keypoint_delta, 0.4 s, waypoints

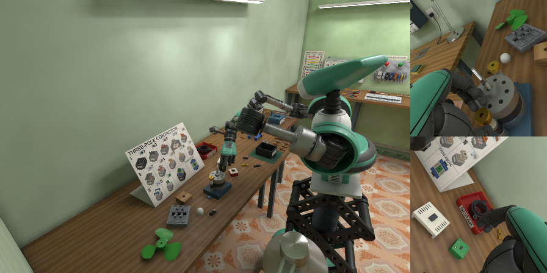R 198 570 1242, 0 100 1, -99 0 12, 88, tips 15 -5 125, 24 98 125, 7 98 126, -10 40 66, -21 39 59. L 69 662 969, -13 98 -14, 14 16 98, 27, tips 15 -26 124, 24 -68 126, 6 -67 125, -10 -40 66, -22 -39 59. Base. Camera 1578, -2 44 90, 100 4 0

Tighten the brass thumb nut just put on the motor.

R500499499505501500496501501t500499500m500500500r500500500l500500499 L499500500500498490502501509t500496500i500505500m500506500r500500500l500500500 B500501500
